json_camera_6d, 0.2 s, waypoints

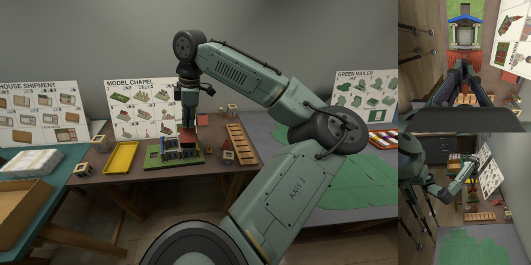R -42 -38 502, -8 74 67, -15 -67 73, 8. Base. Head -5 43. Camera 1346, 0 -73 -68
{"arm": {"position": [-0.042, -0.038, 0.502], "rotation": [-0.985, 0.038, -0.168, -0.149, -0.670, 0.727], "gripper": 0.008}, "base": [0.000, 0.000, 0.000], "head": [-0.089, 0.746]}

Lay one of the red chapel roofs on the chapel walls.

{"arm": {"position": [-0.041, -0.037, 0.502], "rotation": [-0.985, 0.038, -0.168, -0.150, -0.670, 0.727], "gripper": 0.000}, "base": [0.000, 0.000, 0.000], "head": [-0.089, 0.746]}
